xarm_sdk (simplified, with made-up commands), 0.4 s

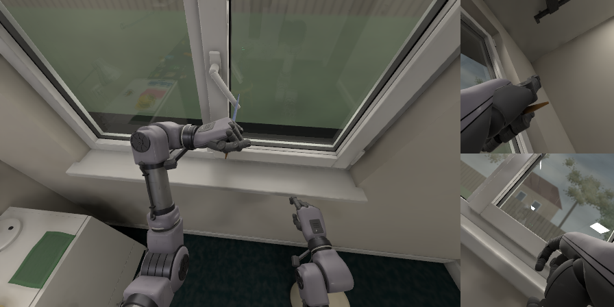R 459 -272 303, 70 0 -71, 71 0 70, 22, tips 15 21 108, 23 72 110, 5 43 74, -11 40 66, -27 38 59. L 492 -83 603, -30 -80 -52, 3 54 -84, 0, tips 54 -100 77, 22 -40 52, 5 -43 51, -12 -42 46, -29 -45 52. Base. Head -6 50. Camera 237 -9 918, 64 -7 -77, -11 -99 0
right.set_servo_cartesian([459.0, -272.2, 302.9, 135.2, 0.1, 90.1])
right.set_gripper_position(190)
right.move_thumb(15.4, 20.9, 108.2)
right.move_index(23.1, 71.6, 109.6)
right.move_middle(5.0, 43.3, 74.0)
right.move_ring(-11.3, 40.2, 65.6)
right.move_little(-27.1, 37.8, 59.4)
left.set_servo_cartesian([491.5, -83.1, 602.7, -121.8, -8.0, 164.6])
left.set_gripper_position(0)
left.move_thumb(54.4, -99.6, 77.5)
left.move_index(21.9, -40.2, 51.8)
left.move_middle(5.0, -42.9, 51.3)
left.move_ring(-11.9, -41.9, 46.4)
left.move_little(-28.7, -44.9, 52.0)
base.move(0.0, 0.0, 0.0)
head.move(-6.0, 50.0)

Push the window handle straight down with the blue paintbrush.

right.set_servo_cartesian([458.4, -269.8, 302.0, 135.3, 0.0, 90.1])
right.set_gripper_position(195)
right.move_thumb(15.4, 20.8, 108.4)
right.move_index(23.1, 70.9, 109.5)
right.move_middle(5.0, 43.6, 73.4)
right.move_ring(-11.5, 40.4, 65.2)
right.move_little(-27.2, 37.7, 59.3)
left.set_servo_cartesian([509.7, -56.6, 589.2, -120.1, -9.8, 180.9])
left.move_thumb(54.5, -99.5, 77.6)
left.move_index(22.3, -48.0, 55.5)
left.move_middle(5.0, -46.8, 53.3)
left.move_ring(-11.9, -43.2, 46.2)
left.move_little(-28.4, -43.3, 48.4)
base.move(-0.2, 0.0, 0.0)
head.move(-5.9, 50.0)
